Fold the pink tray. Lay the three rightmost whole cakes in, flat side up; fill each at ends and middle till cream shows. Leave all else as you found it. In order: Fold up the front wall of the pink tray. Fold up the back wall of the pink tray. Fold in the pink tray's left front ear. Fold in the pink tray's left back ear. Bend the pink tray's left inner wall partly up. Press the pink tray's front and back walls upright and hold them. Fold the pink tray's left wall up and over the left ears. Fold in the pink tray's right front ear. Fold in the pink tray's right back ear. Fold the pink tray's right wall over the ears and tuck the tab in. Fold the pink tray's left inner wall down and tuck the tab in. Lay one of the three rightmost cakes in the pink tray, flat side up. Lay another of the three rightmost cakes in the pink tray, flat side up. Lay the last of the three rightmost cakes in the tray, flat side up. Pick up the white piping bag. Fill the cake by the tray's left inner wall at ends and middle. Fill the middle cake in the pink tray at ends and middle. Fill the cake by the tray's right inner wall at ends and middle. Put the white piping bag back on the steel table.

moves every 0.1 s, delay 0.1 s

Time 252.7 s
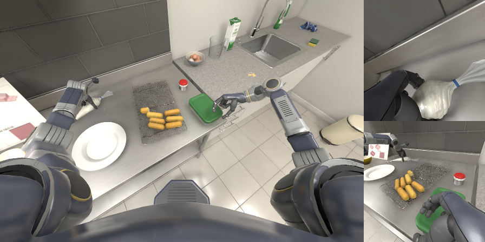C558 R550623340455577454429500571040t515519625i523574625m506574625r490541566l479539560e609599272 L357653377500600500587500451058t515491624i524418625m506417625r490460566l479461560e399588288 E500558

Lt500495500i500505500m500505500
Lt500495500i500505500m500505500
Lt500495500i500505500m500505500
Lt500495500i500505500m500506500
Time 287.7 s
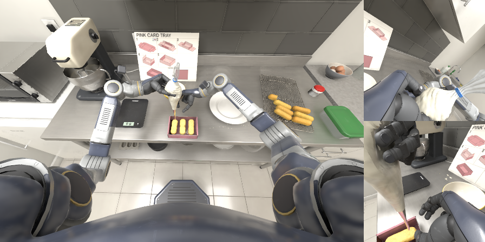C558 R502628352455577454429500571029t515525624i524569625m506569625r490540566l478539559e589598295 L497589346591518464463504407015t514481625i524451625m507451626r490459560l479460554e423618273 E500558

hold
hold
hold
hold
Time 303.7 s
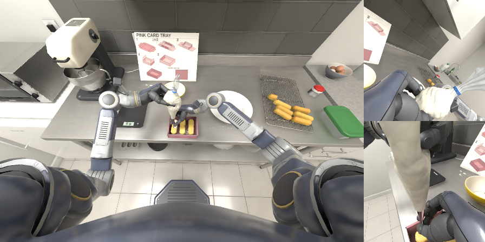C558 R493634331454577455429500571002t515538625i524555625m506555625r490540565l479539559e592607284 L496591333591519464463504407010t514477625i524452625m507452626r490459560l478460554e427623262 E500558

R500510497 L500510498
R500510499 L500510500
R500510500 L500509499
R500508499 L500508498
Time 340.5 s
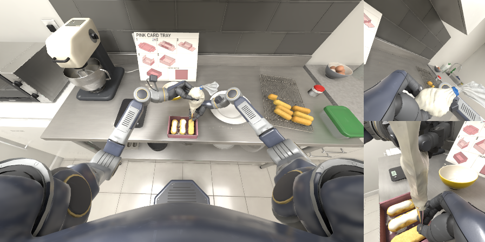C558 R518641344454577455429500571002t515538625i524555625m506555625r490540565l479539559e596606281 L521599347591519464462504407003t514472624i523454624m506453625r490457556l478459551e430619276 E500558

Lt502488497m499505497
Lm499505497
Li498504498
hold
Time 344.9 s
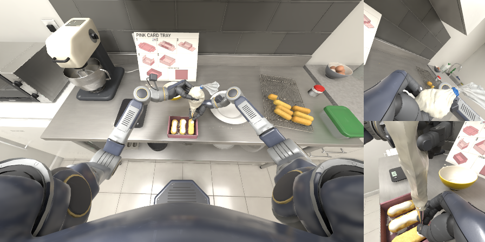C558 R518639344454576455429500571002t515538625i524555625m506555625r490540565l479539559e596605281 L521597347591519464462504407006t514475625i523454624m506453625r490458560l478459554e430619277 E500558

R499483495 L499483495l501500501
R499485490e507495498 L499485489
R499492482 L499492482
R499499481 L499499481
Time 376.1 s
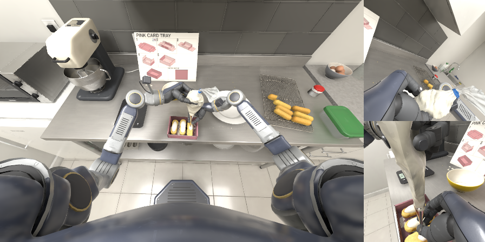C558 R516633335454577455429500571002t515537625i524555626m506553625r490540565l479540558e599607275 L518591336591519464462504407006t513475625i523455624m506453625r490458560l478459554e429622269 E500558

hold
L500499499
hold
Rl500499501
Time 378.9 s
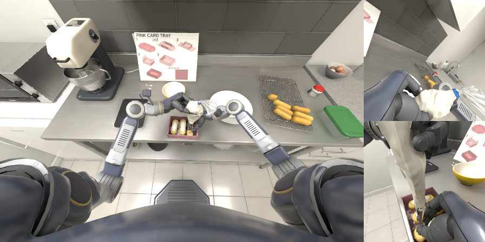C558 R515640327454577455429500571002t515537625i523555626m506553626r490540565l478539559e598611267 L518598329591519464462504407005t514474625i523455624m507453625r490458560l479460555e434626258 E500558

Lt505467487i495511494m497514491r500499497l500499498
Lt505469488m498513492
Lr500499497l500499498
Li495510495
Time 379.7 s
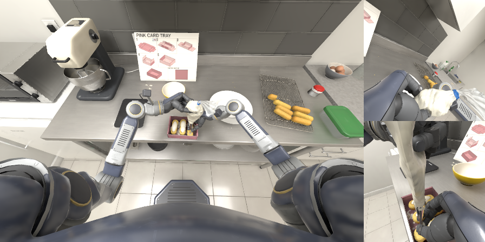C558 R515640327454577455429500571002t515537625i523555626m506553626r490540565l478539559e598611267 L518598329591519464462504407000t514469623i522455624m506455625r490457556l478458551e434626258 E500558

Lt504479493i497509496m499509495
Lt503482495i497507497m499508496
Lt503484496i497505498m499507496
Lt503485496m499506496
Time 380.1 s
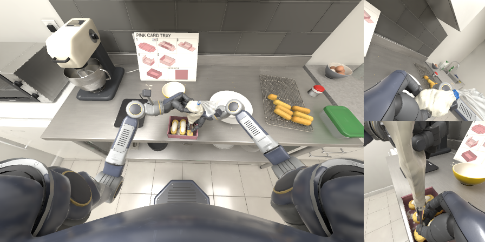C558 R515640327454576455429500571002t515537625i523555626m506553626r490540565l478539559e598611267 L518598329591519464462504407001t514470624i521455624m507454625r490457556l478458551e434626258 E500558

Lt503486496i499505498
Lm501506497
Lt502487497i500505498m499506497
Lt502487497m498505497
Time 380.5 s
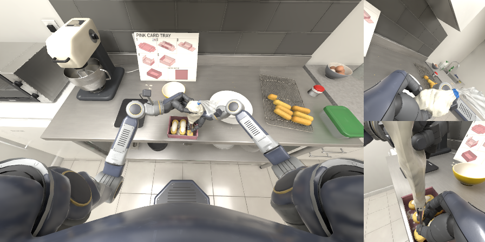C558 R515640327454576455429500571002t515537625i523555626m506553626r490540565l478539559e598611267 L518598329591519464462504407002t514471624i522454624m507454625r490457556l478458551e434626258 E500558

Li499504498
Lt502487497
hold
hold
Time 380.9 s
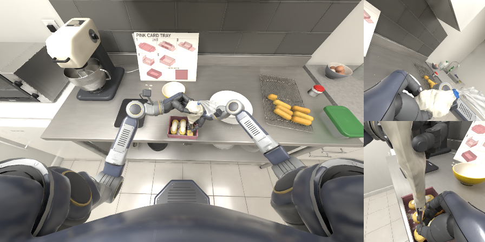C558 R515640327454576455429500571002t515537625i523555626m506553626r490540565l478539559e598611267 L518598329591519464462504407003t513473625i523455624m506454625r490457556l478458551e434626258 E500558

hold
hold
hold
hold
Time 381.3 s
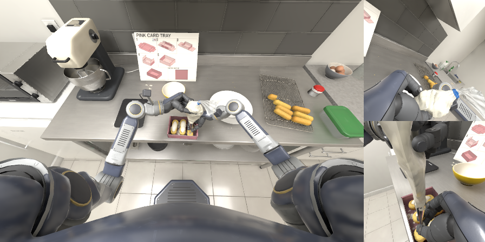C558 R515640327454576455429500571002t515537625i523555626m506553626r490540565l478539559e598611267 L518598329591519464462504407003t513473625i523456624m506454625r490457556l478458551e434626258 E500558

hold
hold
hold
hold
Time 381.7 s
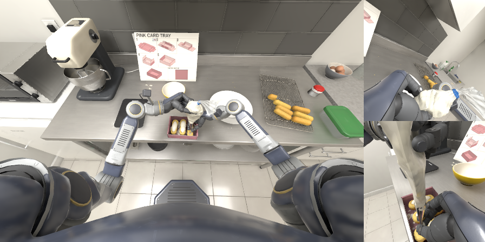C558 R515640327454576455429500571002t515537625i523555626m506553626r490540565l478539559e598611267 L518598329591519464462504407003t513473625i523456624m506454625r490457556l478458551e434626258 E500558

hold
hold
hold
hold
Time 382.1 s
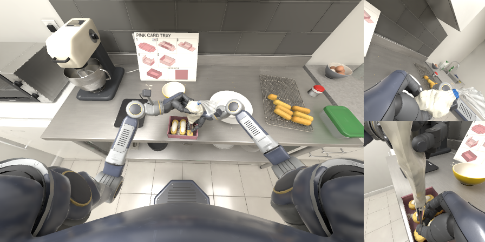C558 R515640327454576455429500571002t515537625i523555626m506553626r490540565l478539559e598611267 L518598329591519464462504407003t513473625i523456624m506454625r490457556l478458551e434626258 E500558

hold
hold
hold
hold
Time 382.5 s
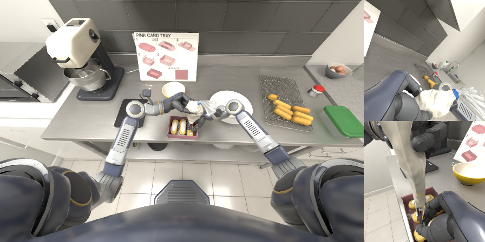C558 R515640327454576455429500571002t515537625i523555626m506553626r490540565l478539559e598611267 L518598329591519464462504407003t513473625i523456624m506454625r490457556l478458551e434626258 E500558

hold
Lt502488497m500505498
Lt502489497i500502499m500504498
Lt502490498i500501500l501501500
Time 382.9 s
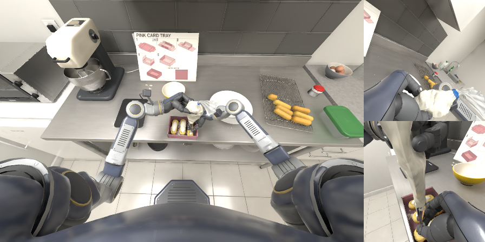C558 R515640327454576455429500571002t515537625i523555626m506553626r490540565l478539559e598611267 L518598329591519464462504407003t513473625i523456624m506454625r490457556l478458551e434626258 E500558

Lt502491498m500503498r500500501l501501501
hold
Lr500501502l501501502
Lt502492498
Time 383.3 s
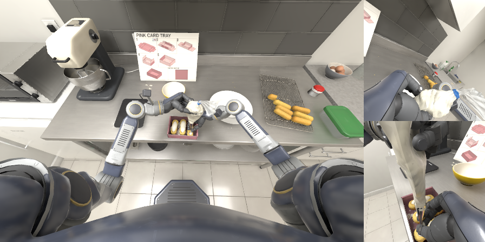C558 R515640327454576455429500571002t515537625i523555626m506553626r490540565l478539559e598611267 L518598329591519464462504407005t514473625i524454624m507453625r490457557l478459552e434626258 E500558

Lm499503499
Li499501500r500500501l500500501
hold
Lr500500501
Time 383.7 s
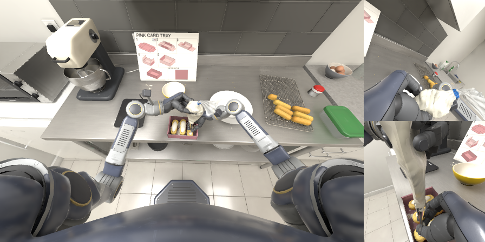C558 R515640327454576455429500571002t515537625i523555626m506553626r490540565l478539559e598611267 L518598329591519464462504407006t514473624i524453625m507452626r490458559l479460553e434626258 E500558

L499498499t501492499
R500497499 L499497499
R500493499 L500493498
R499488499 L500488498l501500501
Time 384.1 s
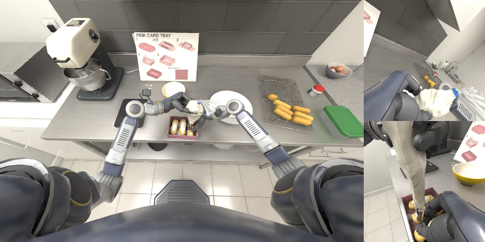C558 R515640327454576455429500571002t515537625i523555626m506553626r490540565l478539559e598611267 L517598329591519464462504407006t514473625i523452625m507452626r490458560l478459554e433626259 E500558

R499485499 L499485499
R500484499 L499483499
R500486499 L500486499
L500493498
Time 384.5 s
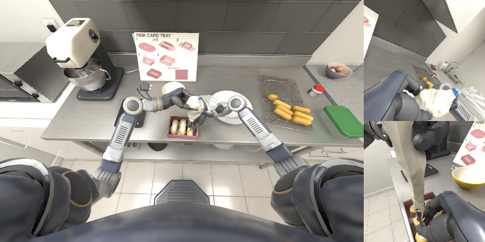C558 R515634327454577455429500571002t515537625i523555626m506553626r490540565l478539559e599610269 L517591329591519464462504407006t514473625i523452625m507452626r490458560l479460555e431624262 E500558

hold
R499499498
hold
hold
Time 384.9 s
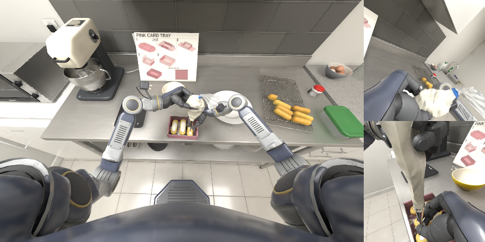C558 R515632327454576455429500571002t515537625i523555626m506553626r490540565l478539559e600609269 L518590329591519464462504407006t514473625i523452625m507452626r490458560l479460555e431624263 E500558

R500500499
Ri500500499
Ri500500499
Rt500498500i500502500m500502500
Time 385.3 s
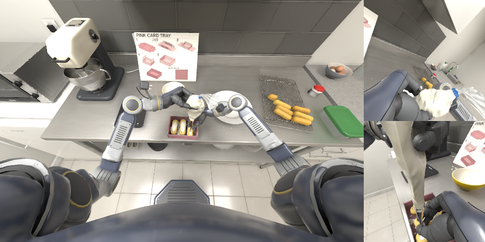C558 R515633327454576455429500571002t515537625i523555625m506553626r490540565l478539559e600609269 L518590329591519464462504407006t514473625i523452625m507452626r490458560l479460555e431624263 E500558

Rt500497500i500503501m500503500
Rt500495500i500504501m500505500
Rt500490500i500511500m500512500r500500501
Rt500484500i500516500m500518500
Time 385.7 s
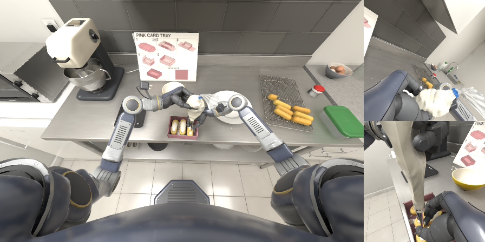C558 R515633327454576455429500571010t515533625i523558626m506557625r490540565l478539559e600609269 L518590329591519464462504407006t514473625i523452625m507452626r490458560l479460555e431624263 E500558

Rt500488500i500514500
hold
hold
hold
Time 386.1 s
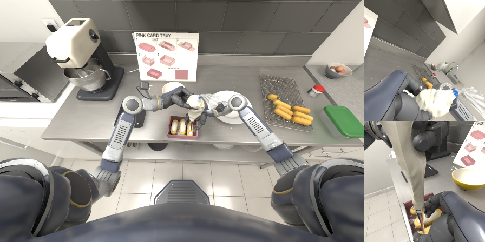C558 R515633327454576455429500571039t515520625i524574626m506574625r490540566l478539559e600609269 L518590329591519464462504407006t514473625i523452625m507452626r490458560l479460555e431624263 E500558

hold
hold
hold
hold
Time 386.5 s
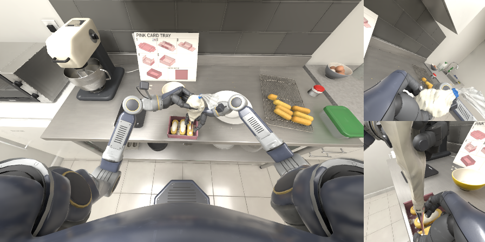C558 R515633327454576455429500571040t515519625i524574626m506574625r490540566l478539559e600609269 L518590329591519464462504407006t514473625i523452625m507452626r490458560l479460555e431624263 E500558

hold
R502498501 L499497499
R507496506 L499494499
R517492512e507490508 L500490499
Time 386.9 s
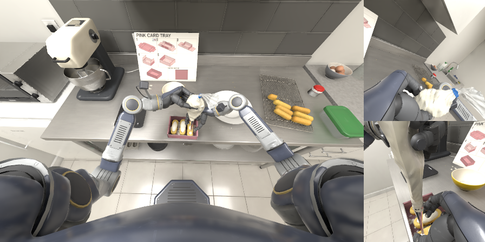C558 R516632328454577455429500571040t515519625i524574626m506574625r490540566l478539559e600609269 L517590329591519464462504407006t514473625i523452625m507452626r490458560l479460555e431624263 E500558

R532488518e512485508 L500484499
R549485519e515484504 L500483499
R563484514e518484497 L500486499
R563485508e517485495 L500491498
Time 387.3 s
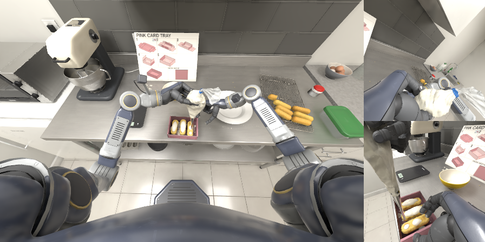C558 R530628335454577455430500571040t515519625i524574626m506574625r490540566l478539559e605604272 L518585329591519464462504407006t514473625i523452625m507452626r490458560l479460555e429622267 E500558

R547489504e512488497
R528493501
R511497500
hold
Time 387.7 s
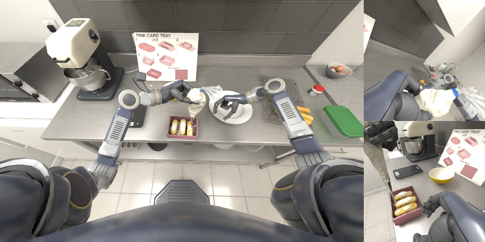C558 R551623338454576455430499571040t515519625i524574626m506574625r490540566l478539559e610599270 L517582329591519464462504407006t514473625i523452625m507452626r490458560l479460555e428622269 E500558

hold
L499499499
R499499499
hold
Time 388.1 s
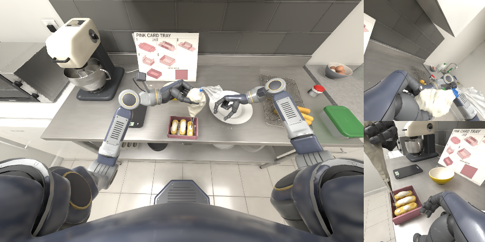C558 R551623338454576455429500571040t515519625i524574626m506574625r490540566l478539559e610599270 L517582329591519464462504407006t514473625i523452625m507452626r490458560l479460555e428622269 E500558

hold
R498499499
hold
hold
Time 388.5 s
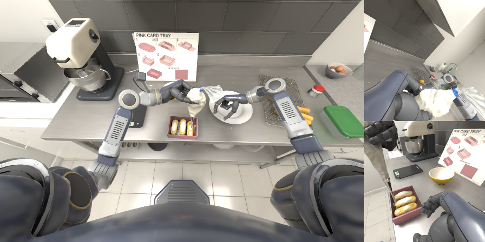C558 R551623338454576455429500571040t515519625i524574626m506574625r490540566l478539559e610599270 L517582329591519464462504407006t514473625i523452625m507452626r490458560l479460555e428622269 E500558

hold
B500499500
B499494500
B499485500
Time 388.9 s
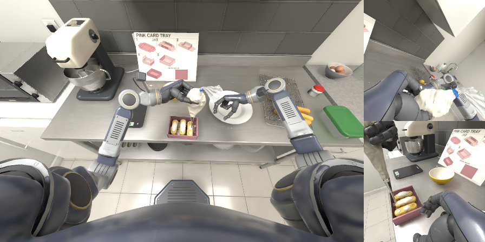C558 R551623338454577455429500571040t515519625i524574626m506574625r490540566l478539559e610599270 L518582329591519464462504407006t514473625i523452625m507452626r490458560l479460555e428622269 E500558

B499476500
B498468500
B497461500
B497455499
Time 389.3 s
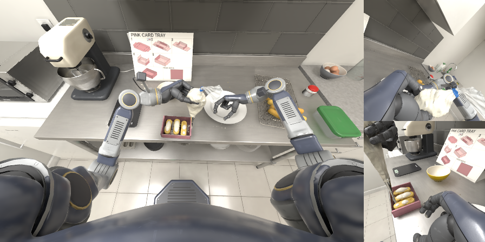C558 R551623338454577455429500571040t515519625i524574626m506574625r490540566l478539559e609599270 L518582329591518464462504407006t514473625i523452625m507452626r490458560l479460555e427621269 E500558

B497450499
B497446500
B497442500
B497440499
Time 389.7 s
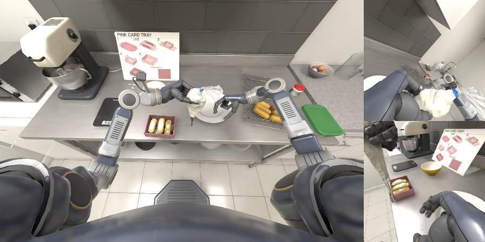C558 R551623338454577455429500571040t515519625i524574626m506574625r490540566l478539559e607599270 L518582329591519464462504407006t514473625i523452625m507452626r490458560l479460555e425622269 E500558

B496438499
B496437500
B496438500
B496441499
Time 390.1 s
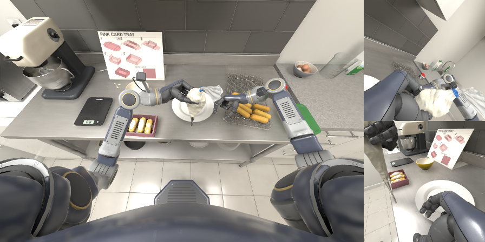C558 R551623338454576455429500571040t515519625i524574626m506574625r490540566l478539559e606599270 L517582329591519464462504407006t514473625i523452625m507452626r490458560l479460555e424622269 E500558

B497444499
B497448500
B497453500
B497458500
